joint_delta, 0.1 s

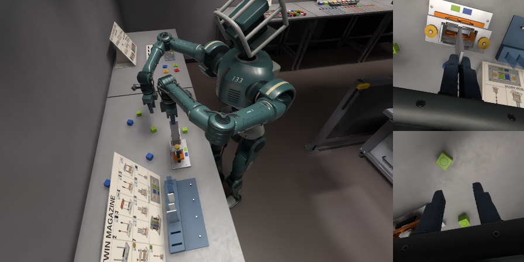R joints 102 63 -112 111 -88 78 81, 418 -299 170, -1 0 -100, -57 -82 1, 40. L joints 100 9 -89 94 100 -92 65, 397 -38 274, -1 1 -100, 35 94 0, 4. Torso joints 501. Base. Camera 626 581 919, -33 -58 -74, -86 51 -1

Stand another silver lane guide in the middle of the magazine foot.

R500500500499500500500500 L490501493504489508502496 B500500500
